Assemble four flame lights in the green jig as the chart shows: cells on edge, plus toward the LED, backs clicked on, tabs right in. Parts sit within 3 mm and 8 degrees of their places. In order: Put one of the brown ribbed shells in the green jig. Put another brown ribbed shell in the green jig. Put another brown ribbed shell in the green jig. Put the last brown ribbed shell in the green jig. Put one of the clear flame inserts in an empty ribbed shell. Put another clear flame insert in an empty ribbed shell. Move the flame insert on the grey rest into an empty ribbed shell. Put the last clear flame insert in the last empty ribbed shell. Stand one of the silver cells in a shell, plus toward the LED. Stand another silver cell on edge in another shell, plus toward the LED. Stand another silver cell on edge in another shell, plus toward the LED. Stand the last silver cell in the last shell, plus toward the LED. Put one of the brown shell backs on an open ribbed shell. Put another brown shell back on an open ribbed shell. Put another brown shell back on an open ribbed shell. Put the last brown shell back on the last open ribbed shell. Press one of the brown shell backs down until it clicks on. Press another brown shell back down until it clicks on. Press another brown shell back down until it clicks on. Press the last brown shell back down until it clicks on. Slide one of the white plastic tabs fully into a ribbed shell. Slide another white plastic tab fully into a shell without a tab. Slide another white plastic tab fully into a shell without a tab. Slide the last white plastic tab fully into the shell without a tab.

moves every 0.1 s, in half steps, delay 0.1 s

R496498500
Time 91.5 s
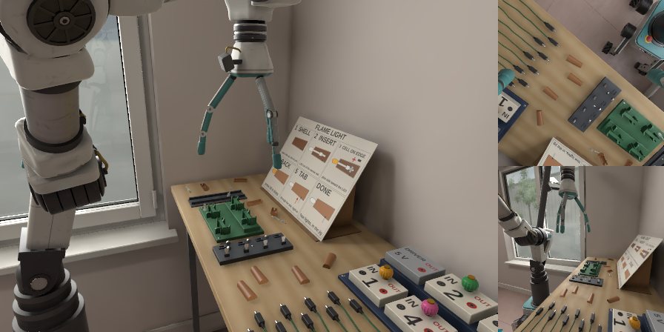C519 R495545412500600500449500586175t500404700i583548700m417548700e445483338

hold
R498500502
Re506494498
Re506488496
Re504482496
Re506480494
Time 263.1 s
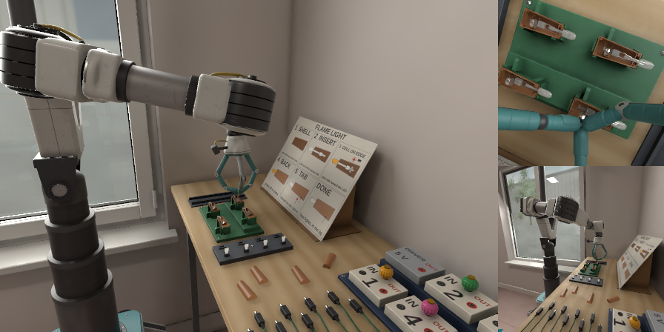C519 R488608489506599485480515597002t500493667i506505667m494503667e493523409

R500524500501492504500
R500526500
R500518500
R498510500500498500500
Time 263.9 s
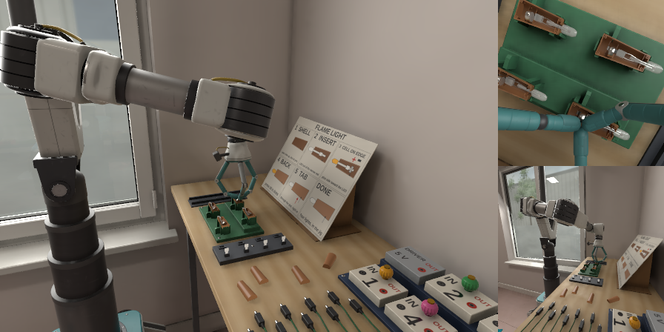C519 R488613489505599486475515596002t500493667i506505667m494503667e492525409

hold
Rt500501500
Ri500499500
Rt500500499i500501500
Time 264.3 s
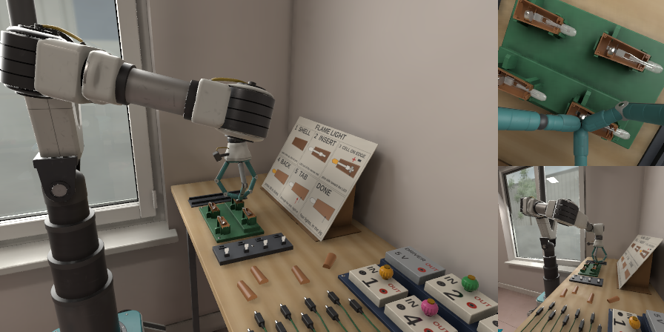C519 R488613489505599486475515596002t500492668i506505668m494503667e492525409

Rt500499500i501501500m499501500
Rt500498500i502501500m498501500
Rt500496500i504501500m496502500
hold
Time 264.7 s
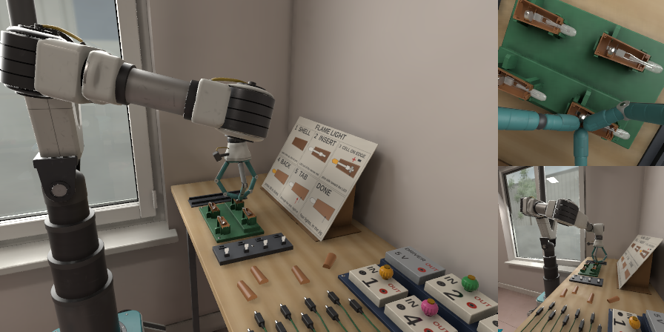C519 R488613489505599486475515596005t500491667i508506668m493504667e492525409

Rt500498500
hold
R498486502
R498468502m500501500
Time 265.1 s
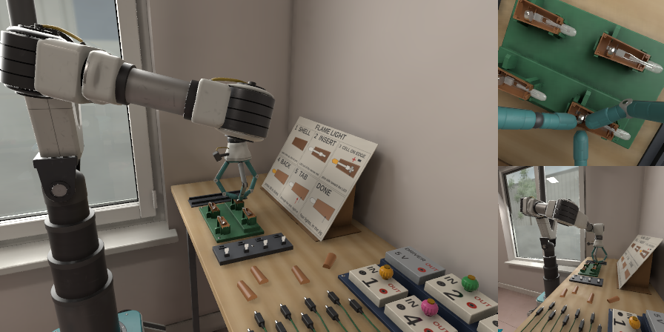C519 R488613489505599486475515596011t500488667i510506668m490505667e492525409

R498462502
hold
R496488501
hold
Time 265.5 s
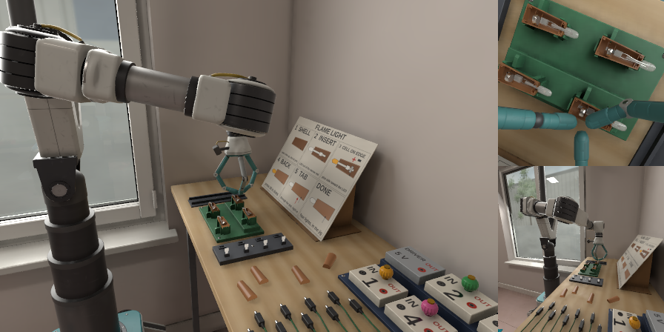C519 R488609489505599486475515596011t500488667i510506668m490506667e493523409

hold
R500496498500498500500
R507492491500492502500
R518484480502482504500
R528476466503472508500
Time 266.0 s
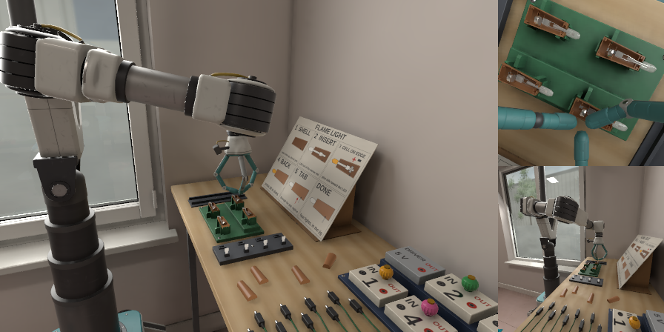C519 R489608489505599486474515595011t500488667i510506668m490506667e493523408

R535470457503464510500
R533472459503466508500
R526478468503472506500
R514486482502482504500
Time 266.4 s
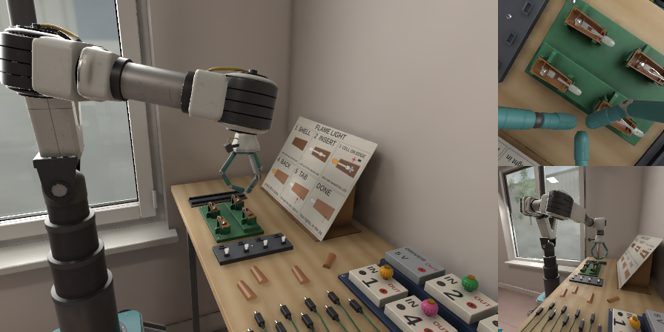C519 R494604482502599489456511589011t500488667i510506668m490506667e493519400

hold
hold
hold
hold
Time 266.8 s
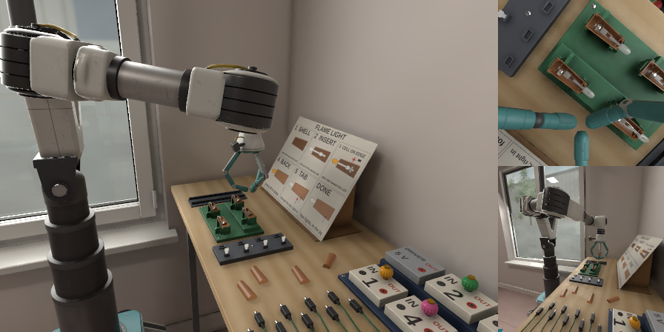C519 R496602480501600490449509585011t500488667i510506668m490506667e493518396

Rt500497504i503501504m497501504
Rt500479520i517510519m482510520
Rt500449531i543525531m456525532
Rt500432524i554531525m446531525
Rt500446509i545526510m455526510
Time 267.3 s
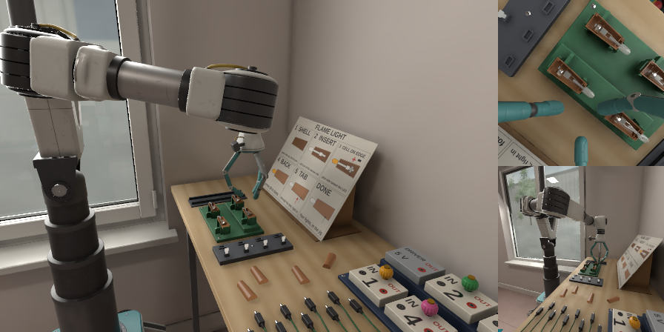C519 R496602480501600490449509586065t500460691i533519691m467519691e493518397

Ri529517499m471516499
Rt500490499i514508498m486508498
Rt500497499
hold
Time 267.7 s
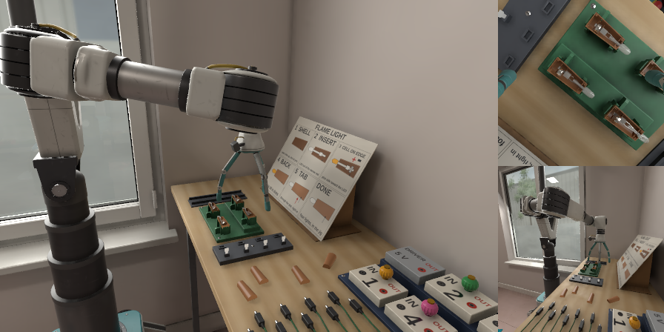C519 R496602480501599490449509586175t500405700i582548700m418547700e493518397

R503494494500494500500t500505500i494497500m505497500
R514488482501484504500t500511500i489494500m510494500
R530482464503470506500t500511500i490494500m510494500e496480456
R547480445505454509500t500511500i490494500m510495500e492476437
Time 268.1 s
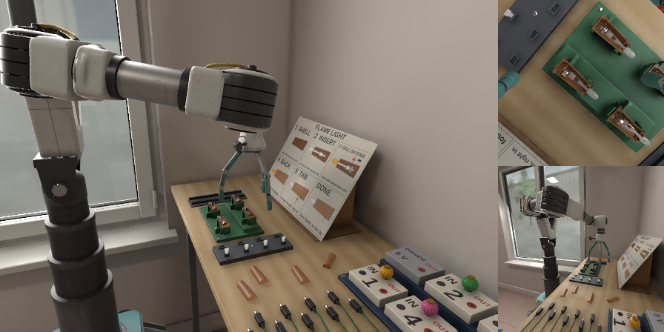C519 R498601478501600490444508583160t500413700i574543700m425543700e493518395

R557482430507442511500t500511500i490494500m510495500e486478423
R565484423510434513500t500511500i490494500m509495500e481482420
R568490419512430513500t500511500i490494500m509494500
R568494419512430513500t500511500i490494500m509494500
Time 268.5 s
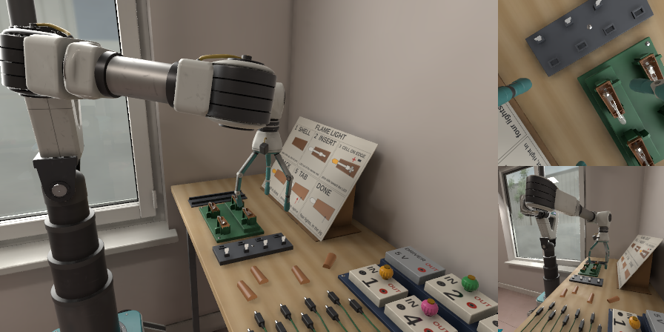C519 R508599467496600495419500559131t500428700i561536700m437537700e491514384

R570496418513428510500t500511500i490494500m510494500
R568496421513428508500t500511500i490494500m510494500
R568498419515428506500t500511500i490494500m510494500
R568500419515430506500t500511500i490494500m510494500
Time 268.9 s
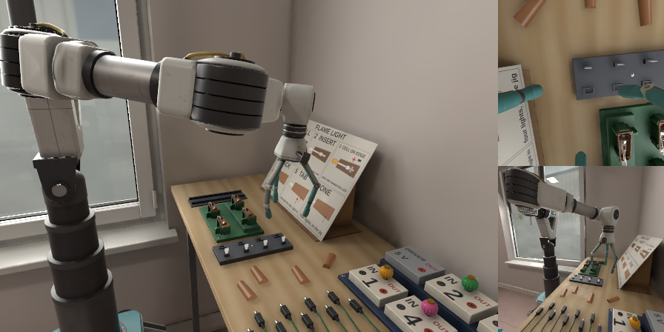C519 R520599453491600500402491519101t500443700i548528700m450529700e487513372

R568506419517430506500t500511500i490494500m510494500
R566516421517430506500t500510500i496498500m510495500e489500477
R563530425517434504500t500505500i496498500m504498500
R558544432516440502500i497498500m502499500
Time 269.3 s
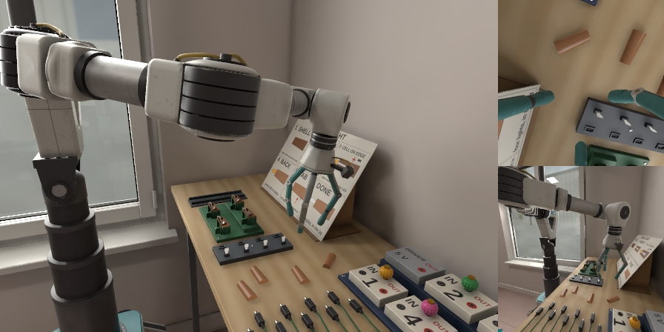C519 R532601439485599505404487477074t500457700i538522700m463522700e484513366

R549548441514448500500t500501500i496498500m502499500
R536546455512460500500t500502500i498499500
R523532473508474499500m501499500
R511518489
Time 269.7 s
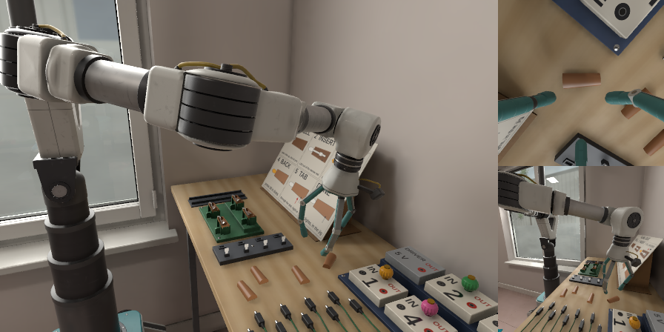C519 R540609429481598509415489449069t500459700i535520700m465521700e483516365

R501504496
hold
hold
hold
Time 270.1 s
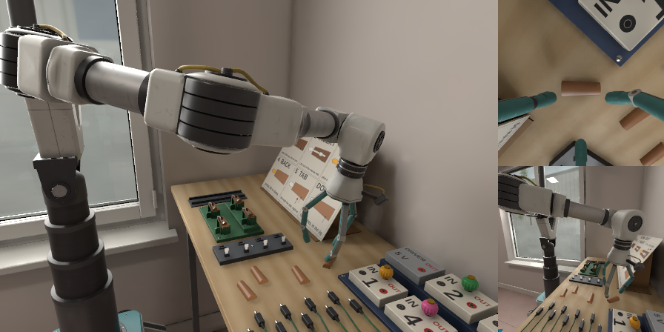C519 R541611428482598510416490446069t500459700i535520700m465520700e483517366

R498468502
R498440502
R498422502
R496426501
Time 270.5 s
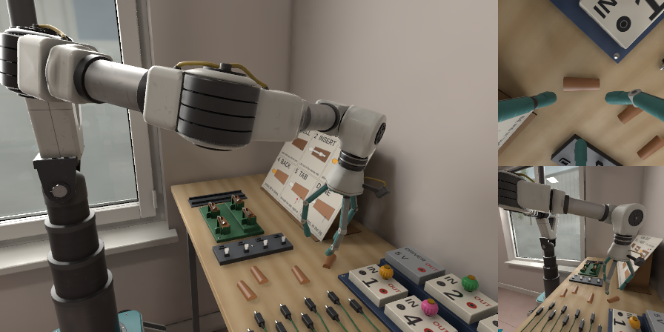C519 R541605428482598510416490446069t500459700i535520700m464520700e483516365

R496448501
hold
hold
hold
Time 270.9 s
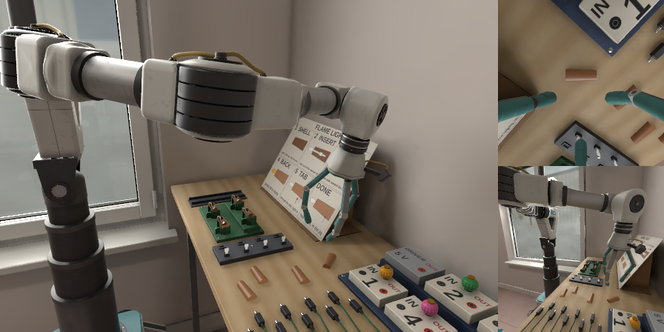C519 R541597428482598510416490446069t500459700i535520700m464520700e483512363

R498496502
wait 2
R496526501e503506506
R496552501e503516510
R496572501e504526514
